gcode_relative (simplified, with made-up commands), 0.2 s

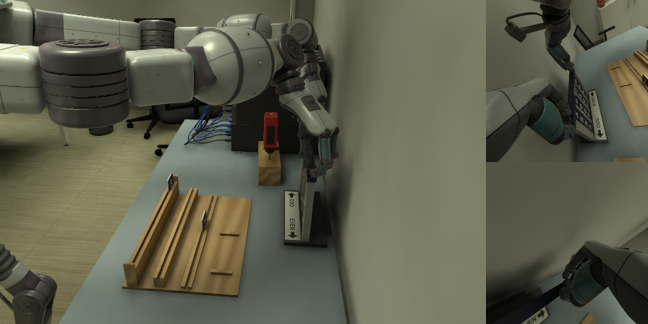R 905 69 1011, 0 0 -100, 60 -80 0, 20, tips 21 38 153, 30 77 154, 6 79 155. L 901 287 1010, 0 1 -100, -36 93 1, 20, tips 23 -38 153, 30 -79 154, 5 -78 154. Base. Camera 808 -720 1433, -7 88 -47, 100 8 0

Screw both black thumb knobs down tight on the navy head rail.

T1 G91 G1 X-0.9 Y0.0 Z0.1 A-0.2 B0.0 C15.6 S25.1
T1 M100 (thumb) -0.2 -3.9 0.1
T1 M100 (index) 0.1 3.9 0.2
T1 M100 (middle) 0.0 3.0 0.0
T2 G91 G1 X0.8 Y-0.5 Z0.1 A0.3 B0.2 C16.2 S24.0
T2 M100 (thumb) -0.2 2.6 -0.1
T2 M100 (index) 0.2 -3.7 0.2
T2 M100 (middle) 0.0 -2.4 0.0
